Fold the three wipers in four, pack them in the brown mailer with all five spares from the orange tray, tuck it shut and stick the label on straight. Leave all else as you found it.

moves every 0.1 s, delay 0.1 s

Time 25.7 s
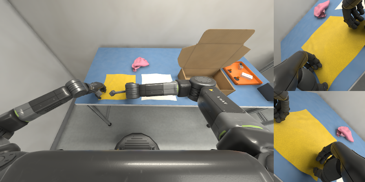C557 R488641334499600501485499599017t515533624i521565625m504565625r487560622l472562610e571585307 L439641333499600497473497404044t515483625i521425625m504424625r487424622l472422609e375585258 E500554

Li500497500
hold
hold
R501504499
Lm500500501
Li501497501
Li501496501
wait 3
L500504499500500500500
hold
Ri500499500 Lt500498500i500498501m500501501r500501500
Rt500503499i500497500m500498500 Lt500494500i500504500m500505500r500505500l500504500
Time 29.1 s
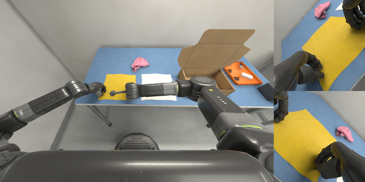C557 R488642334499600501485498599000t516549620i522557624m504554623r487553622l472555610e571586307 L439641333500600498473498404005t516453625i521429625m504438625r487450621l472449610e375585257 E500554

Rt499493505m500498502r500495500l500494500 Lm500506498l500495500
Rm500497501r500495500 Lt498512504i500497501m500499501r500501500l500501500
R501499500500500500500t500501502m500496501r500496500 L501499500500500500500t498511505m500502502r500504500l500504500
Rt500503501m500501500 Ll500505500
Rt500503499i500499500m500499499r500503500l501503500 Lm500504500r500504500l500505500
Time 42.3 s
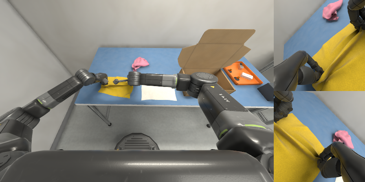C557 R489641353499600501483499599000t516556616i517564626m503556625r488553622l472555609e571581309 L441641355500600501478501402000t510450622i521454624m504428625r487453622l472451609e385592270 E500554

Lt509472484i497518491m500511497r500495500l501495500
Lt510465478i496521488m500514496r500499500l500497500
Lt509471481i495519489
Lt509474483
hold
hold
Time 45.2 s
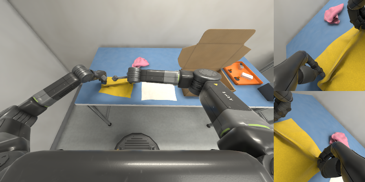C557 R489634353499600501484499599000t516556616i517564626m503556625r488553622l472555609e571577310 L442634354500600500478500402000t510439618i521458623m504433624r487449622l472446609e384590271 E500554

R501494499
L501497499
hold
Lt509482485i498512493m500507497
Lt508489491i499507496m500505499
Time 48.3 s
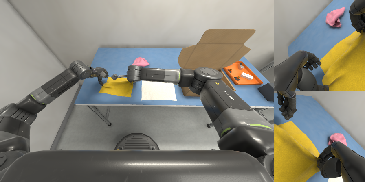C557 R489632353499600501483499599000t516556616i517564626m503556625r488553622l472555609e572576310 L442630355500600500478501402056t515489625i521417625m504417626r487417622l473416609e384588272 E500554

L502513501
L502513501
L502512501
L502512501
L502510501
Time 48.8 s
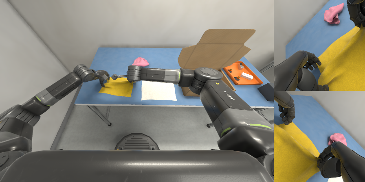C557 R489632353499600501484499599000t516556616i517564626m503556625r488553622l472555609e572576310 L442636356500600500478500402056t515489625i521417625m504417626r487417622l473416609e386591272 E500554

L502508500
L501504499
hold
L501499499
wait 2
Lt500496500i500505500m500505500r500505500l500504500
hold
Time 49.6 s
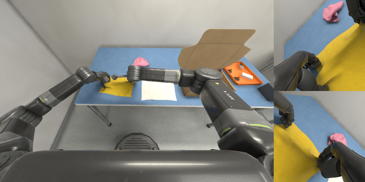C557 R489632353499600501483499599000t516556616i517564626m503556625r488553622l472555609e572576310 L443640356500600500478501402056t515489625i521417625m504417626r487417622l473416609e387593272 E500554

Lt500495500i500505500m500505500r500505500l499504500
Lt500496500i500505500m500506500r500505500l500504500
Lt500496500i500505500m500505500r500505500l500504500
Lt500496500i500505500m500506500r500506500l500505500
Lt500496500i500505500m500506500r500506500l500504500
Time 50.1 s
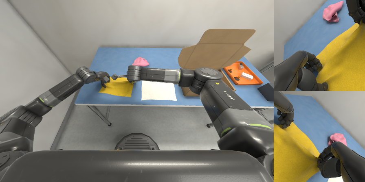C557 R489632353499600501483499599000t516556616i517564626m503556625r488553622l472555609e572576310 L443640356500600500478501402043t515483625i521425625m504425626r487424622l473422609e387593272 E500554

Lt500495500i500505500m500506500r500506500l500505500
Lt500495500i500505500m500506500r500506500l500505500
Lt500495500i500505500m500506500r500506500l500505500
Lt500495500i500505500m500506500r500506500l500505500
Lt500494500i500505500m500506500r500506500l500505500
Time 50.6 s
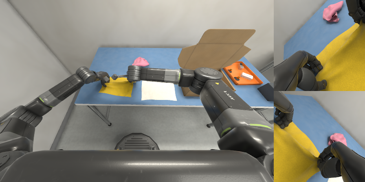C557 R489632353499600501483499599000t516556616i517564626m503556625r488553622l472555609e572576310 L443640356500600501478501402027t515476625i521433625m504435626r487435622l472430609e387593272 E500554

Lt500494500i500505500m500506500r500506500l500505500
Lt500494500i500505500m500506500r500506500l500505500
Lt500494500i500506500m500506500r500506500l500505500
Lt500494500i500506500m500506500r500506500l500505500
Lt500494500i500506500m500506500r500506499l500505500
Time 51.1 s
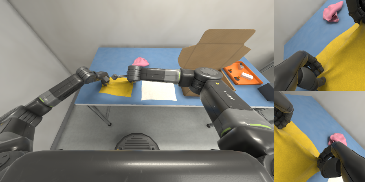C557 R489632353499600501483499599000t516556616i517564626m503556625r488553622l472555609e572576310 L443640356500600501478501402009t515467625i521441626m504445626r487444622l472438609e387593272 E500554

Lt500494499i500506499m500507499r500506499l500506500
Lt499493499i500507499r500505500l500506500
Lt500493499i500506499l500506500
Lt500498499i500506499l501506500
Lt501487496i499506498m501505498
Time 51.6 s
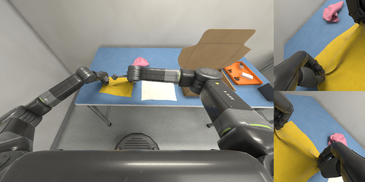C557 R489632353499600501483499599000t516556616i517564626m503556625r488553622l472555609e572576310 L443639356500600501478501402000t515463626i521448626m503450626r487453622l472447609e387593272 E500554

Lt503471488i498514494m501510495
Lt505457477i497521489m502513492
Lt506454474i498523488m502514492
Lt506455474
Li497525487m502510494
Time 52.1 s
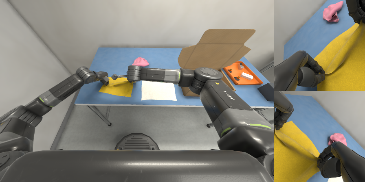C557 R489632353499600501483499599000t516556616i517564626m503556625r488553622l472555609e572576310 L443640356500600500478501402000t516460625i521449626m503455624r487453622l473451609e387593272 E500554

Li497526487
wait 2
L501498499
L501494499
R501497499 L501488499
R501496499 L501483499
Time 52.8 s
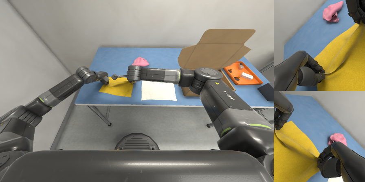C557 R489632353499600501483499599000t516556616i517564626m503556625r488553622l472555609e572576310 L443639356500600500478500402000t517459625i522448626m504454625r487453622l473451609e387592272 E500554

R501494500 L501481498
R501492499 L501479498
R501490499 L500476498
R501488499 L500475499
R501485499 L500475498
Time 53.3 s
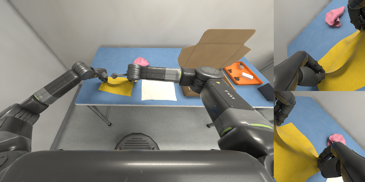C557 R489629353499600501484499599000t516556616i517564626m503556625r488553622l472555609e572575310 L443630356500600501478501402000t517459625i522448626m504454625r487453622l473451609e385590273 E500554

R500482499 L501474498m501511493
R500479499 L501474498e497488506
R501476499 L501475499
R501475499 L501476499
R501474500 L501477498
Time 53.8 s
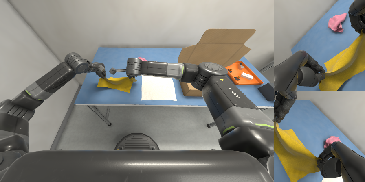C557 R489621353499600501484499599000t516556616i517564626m503556625r488553622l472555609e572570312 L443619356500600501478501402000t517459625i522448626m504455625r487453622l473451609e384584275 E500554

R500475499 L500479498
R501477499 L500482498
R501481498 L500485499
R501487499 L501491499
hold
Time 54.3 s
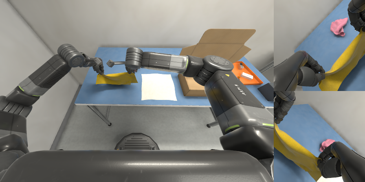C557 R489609353499600501483499599000t516556616i517564626m503556625r488553622l472555609e573564313 L442609355500600501478501402000t517459625i522448626m504455624r487453622l473451609e384581277 E500554

hold
hold
hold
hold
hold
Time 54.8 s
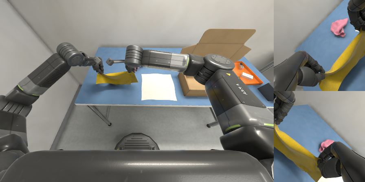C557 R489608353499600501484499599000t516556616i517564626m503556625r488553622l472555609e572564313 L442608355500600500478501402000t517459625i522448626m504455624r487453622l473451609e384581277 E500554

hold
hold
hold
R500494496 L500493496
R499489493 L499488492
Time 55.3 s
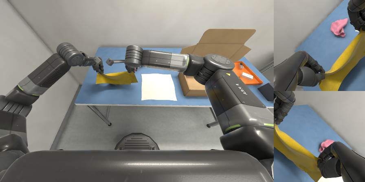C557 R489608353499600501483499599000t516556616i517564626m503556625r488553622l472555609e572564313 L442608355500600500478501402000t517459625i522448626m504455624r487453622l473451609e384581277 E500554

R497486490 L498483489
R497486488 L498484487
R497486487e496497501 L497484486
R498487486 L497485485
R498490484 L498487484
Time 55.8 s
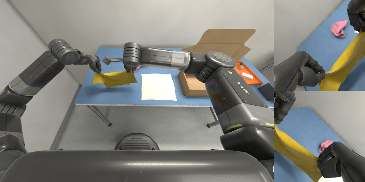C557 R488603349499600501483499599000t516556616i517564626m503556625r488553622l472555609e572561313 L441603351500600501479501402000t517459625i522448626m504455624r487453622l473451609e381578275 E500554

R498492483 L498490482
R497495480 L498494479
R497498478 L497497477
R497503473 L497501473
R497506471 L497503471
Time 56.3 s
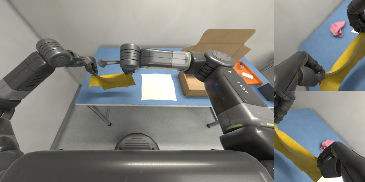C557 R486600341499600501484499599000t516556616i517564626m503556625r488553622l472555609e570560314 L440598343500600501478501402000t517459625i522448626m504455624r487453622l473451609e377575269 E500554

R498510470 L498506471
R498512474 L499508474
R500515483 L500510483
R500516494e498513498 L500513493
R501521504 L500519504499500500500
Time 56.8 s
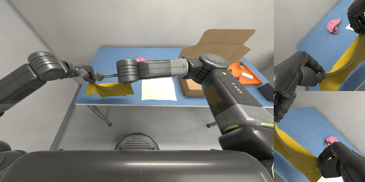C557 R485605328499600501484499599000t516556616i517564626m503556625r488553622l472555609e568564314 L438602330500600501478501402000t517459625i522448626m504455624r487453622l473451609e371572260 E500554

R501524512 L501523512
R502525516 L501525517
R501522518 L501524518
R501519519498500500500 L501522519498500501500
R501516520496500500500 L502519519497500501500
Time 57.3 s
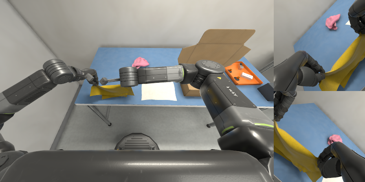C557 R485616333499600500484499599000t516556616i517565626m503556625r488553622l472555609e569570312 L438613335500600500478500402000t517459625i522448626m504455624r487453622l473451609e373577260 E500554

R501514521495500499500 L502517521495500502500
R500513521494500499500 L501516521494500502500
R500513521493500499500 L501516521493500502500
R501512521493500499500 L501515521494500502500
R501512520494500499500 L501515520494500502500
